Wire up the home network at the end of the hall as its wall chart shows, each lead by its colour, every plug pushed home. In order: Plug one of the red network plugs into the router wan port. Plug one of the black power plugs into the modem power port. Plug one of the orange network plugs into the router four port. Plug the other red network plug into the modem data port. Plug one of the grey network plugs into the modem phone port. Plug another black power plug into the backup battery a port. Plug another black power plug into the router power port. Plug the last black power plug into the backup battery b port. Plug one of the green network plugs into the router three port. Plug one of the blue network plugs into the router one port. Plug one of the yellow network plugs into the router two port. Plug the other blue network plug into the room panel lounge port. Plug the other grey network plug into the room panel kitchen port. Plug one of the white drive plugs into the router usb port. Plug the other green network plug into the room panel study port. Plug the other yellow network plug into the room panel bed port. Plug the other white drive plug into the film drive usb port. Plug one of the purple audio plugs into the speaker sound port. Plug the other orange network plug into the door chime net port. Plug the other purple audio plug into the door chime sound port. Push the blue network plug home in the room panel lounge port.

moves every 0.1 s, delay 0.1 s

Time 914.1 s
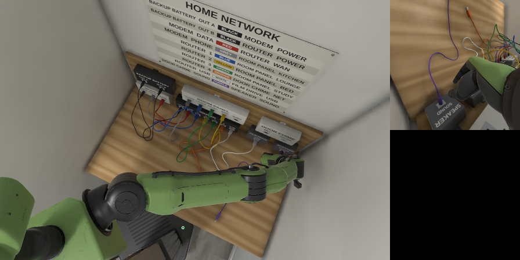C572 R585788314540578548411545500011t515528625i515565625m507544574r490541565e538690274

R499484500e500485499
R499481499e500482499
R499484499e500485499
R499491500e500492499
hold
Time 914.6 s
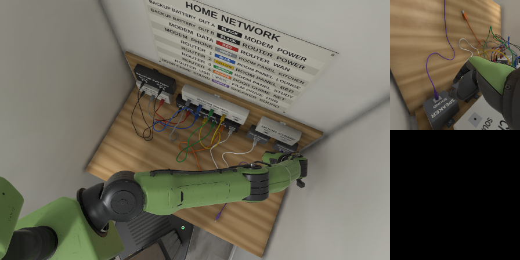C572 R585780314540578548411546500011t515528625i515565625m507544574r490541565e538682274

hold
hold
hold
R495508496499506502500
R491517493498513502500
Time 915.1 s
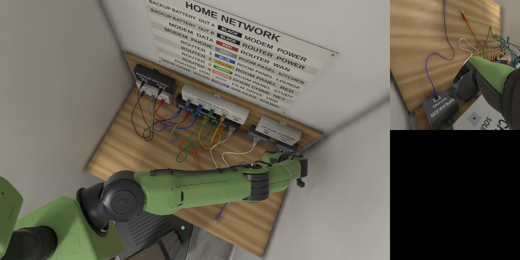C572 R585781313541579546411545503011t515528625i515565625m507544574r490541565e538683274

R493523495497519499500
R497522501497522495500
R504517506498523490500
R509511510499523486500
R512505512501524483500
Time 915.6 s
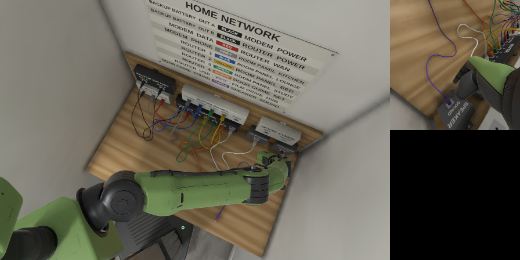C572 R586791313564573523424556535011t515528625i515565625m507544574r490541565e538683273

R511499512503524481500
R507494510505525481500
R502491505508526481500
R494488500510526482500
R487486494512526484500
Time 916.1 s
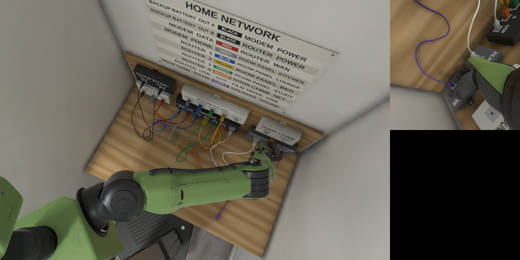C572 R588787316588546493470567568011t515528625i515565625m507544574r490541565e538681276

R480485488514526486500
R475485481516526488500
R469486475518526489500
R465487470519526491500
R461489468519525493500
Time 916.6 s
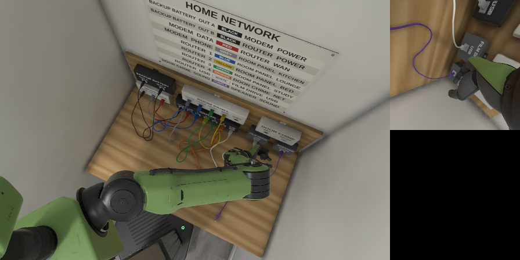C572 R576780306587536465515547587011t515528625i515565625m507544574r490541565e538681275

R458491468520525495500
R455494474522525497500
R453497481523524499500
R452501484522524501500
R453505484521524502500
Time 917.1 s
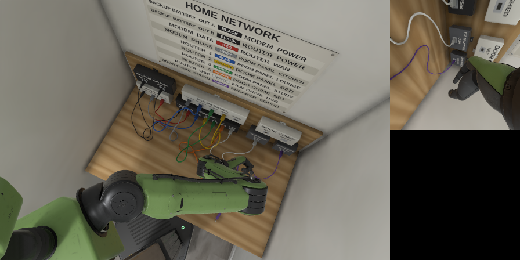C572 R549777291565553446560508580011t515528625i515565625m507544574r490541565e535691264

R453510486521525503500
R452516489520526504500
R450523495517526505500
R449527501515524506500
R449529506512521507500
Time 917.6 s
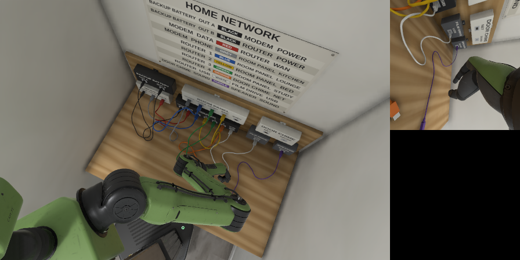C572 R525786287537574444587493548011t515528625i515565625m507544574r490541565e526707255

R453529508508518507500
R467531503500514504500
R483531496493510502500
R494526493491507500500
R498519493492504500500
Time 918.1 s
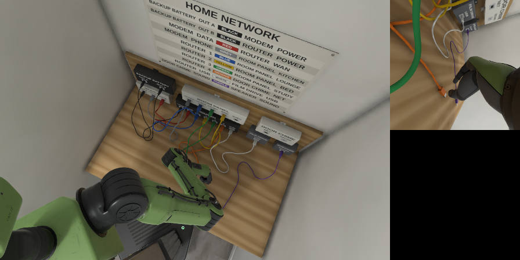C572 R507802287516577439597498522011t515528625i515565625m507544574r490541565e508726255

R500510496
hold
R500500500500500500500
hold
R500501499
R500506497
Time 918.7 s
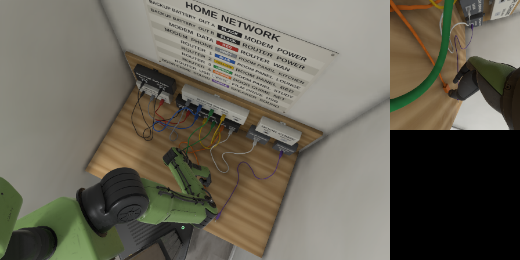C572 R507805286514574434598499520011t515528625i515565625m507544574r490541565e503729257

R501512495501501501500
R501513495501501501500
R501511496501501501500
R500507498
R500505499
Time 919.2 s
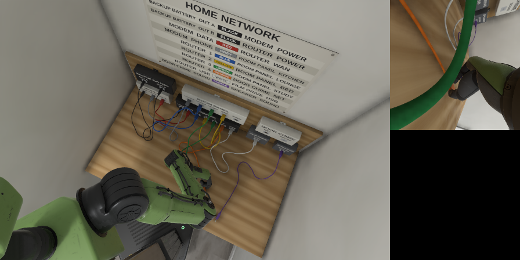C572 R508811284512575435598501518011t515528625i515565625m507544574r490541565e502730256

R500502499500500500500
hold
R500500500t500505500i500496500
hold
Rt500506500i500495500
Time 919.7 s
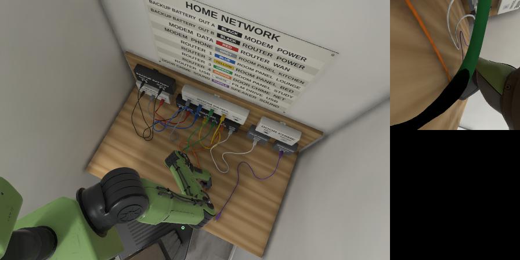C572 R508811284511575434598501518008t515530625i515564625m507544574r490541565e501730256

Rt500505500i501494500
Rt500501500i501494500
Rt501510496i502489496m500499499
Rt503521492i504479491m500500497r500500497
Rt503526489i504476489
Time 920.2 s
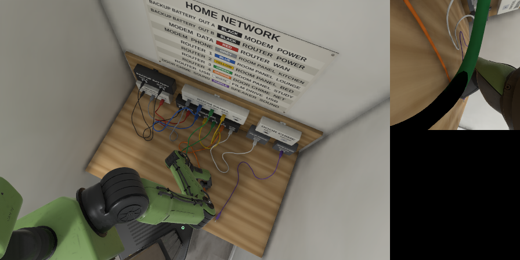C572 R508811284511575435598501518002t515534624i516560625m507544573r490541565e501730256

Rt502518494i503484494m500500497r500500497
Rt502519493i501482493m500500497r500500497
Rt504521492i500479491m500500497
Rt505524490i502476489m500500497r500500497
Rt505521492i502479491m500500497r500501497
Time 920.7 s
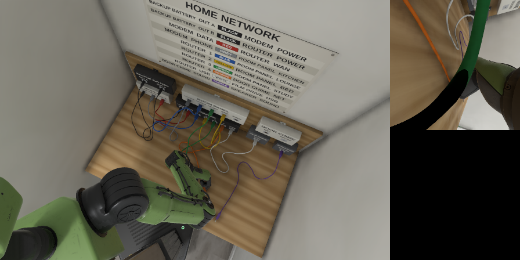C572 R508811284512574434598500518002t514535624i518560625m507544569r490541560e501730256

Rt505524490i501476489m500500497
Rt507526489i503474488m500500497r500501498
Rt504519493i503482493m500500497r500501498
Rt504516495i502485495
Rt503513496i502488496m500501498r500501499
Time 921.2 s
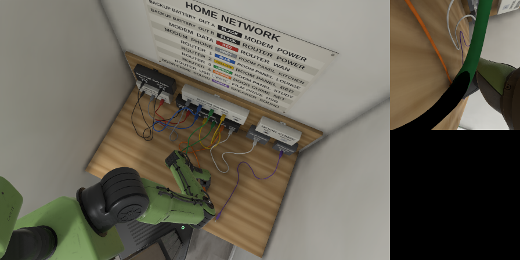C572 R508811284511575434598501518002t516535624i516560625m507544563r490543556e501730256

R499495501
R499487503500499499500i502487495
R499477506502496499500t501513496
R496470508504493501500i502488496
R493471510500487506500i502487496
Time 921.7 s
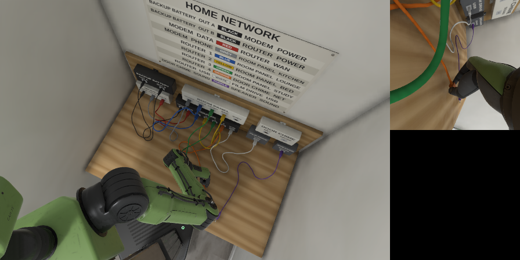C572 R507804286514576437598500522003t517534624i516560625m507545562r490543556e504729255

R490476511493480510500t501517494i503484494
R492479513489474512500t501518493i503482493
R496478516489472510500t500513496i502487496
R500476520491470508500
R502473524495469507500
